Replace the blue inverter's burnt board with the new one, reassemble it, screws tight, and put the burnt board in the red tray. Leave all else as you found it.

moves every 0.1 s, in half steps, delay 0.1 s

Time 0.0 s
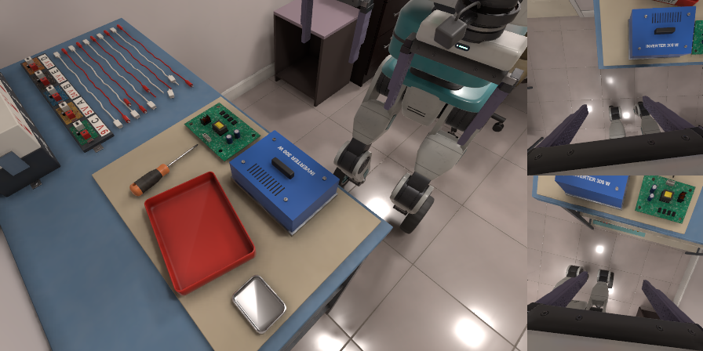C555 R536609414500600500427500568128e517516482 L569603343500600500426500568128e639542318

hold
B502500496
B506500486
B512500473
B518499460
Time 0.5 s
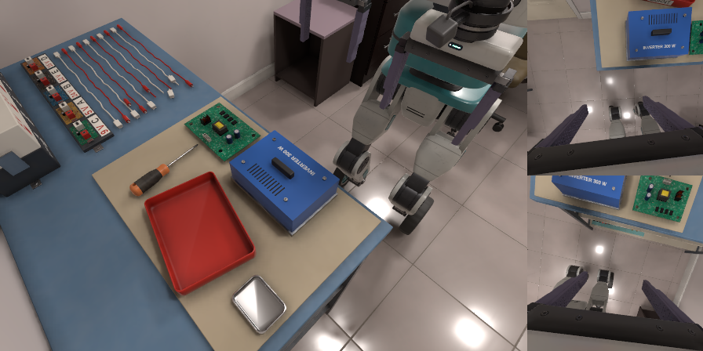C555 R535609415500600500428500569128e517516483 L567603344500600500428500569128e637542317

R498502501 L496500502 B524499449
L496500502 B528499440
R498500501 B530498434
B532498430
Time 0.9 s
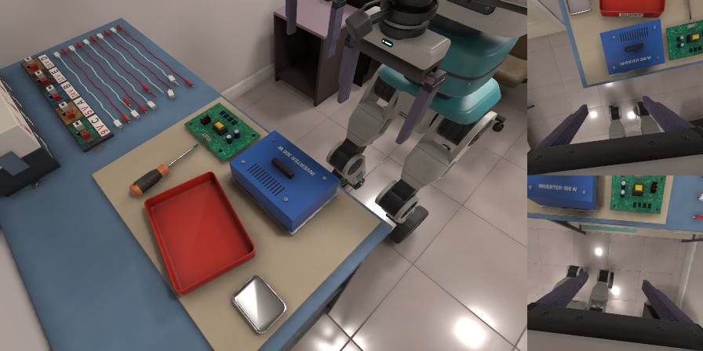C555 R524609424500600500441500581128e518516492 L542603348500600500441500581128e611542310

B533498428
B532498428
B530498432
B528498438
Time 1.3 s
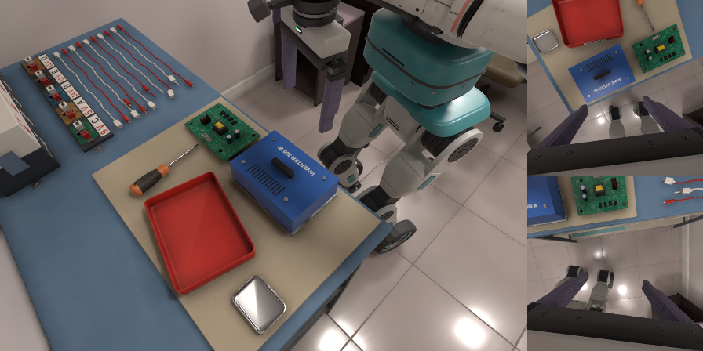C555 R512609437500600500461500592128e522516506 L513603359500600500460500592128e572542307

B525498446
B520499456
B514500469
B508500482
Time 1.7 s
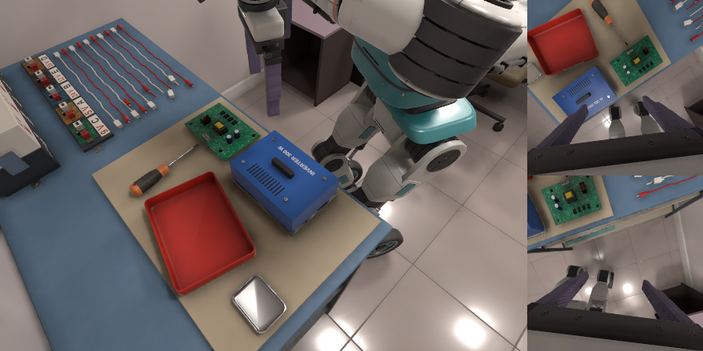C555 R506609448500600500474500597128e527516515 L496603370501600500474500597128e542542311

B503500495
R501500497 L501500497 B504500510
B510500525
L500502496 B518500539
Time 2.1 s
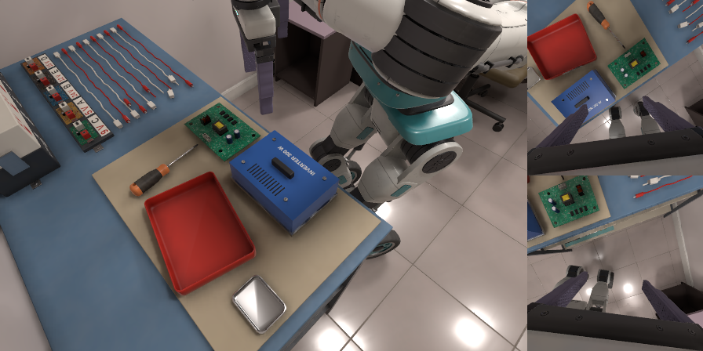C555 R504609449500600500476500597128e526516516 L493603371500600500476500597128e537542311

B524501550
R497500499 B528502560
B530502566
R501500497 B531502569
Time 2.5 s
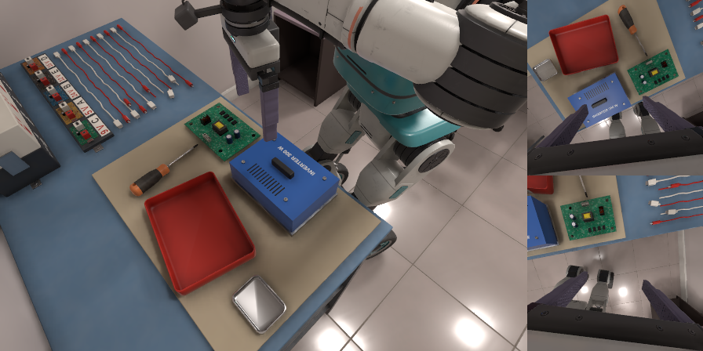C555 R489609429500600500460500592128e503516501 L492603351500600500459500591128e545542301

B531502569
B529502565
B526501558
B522501549
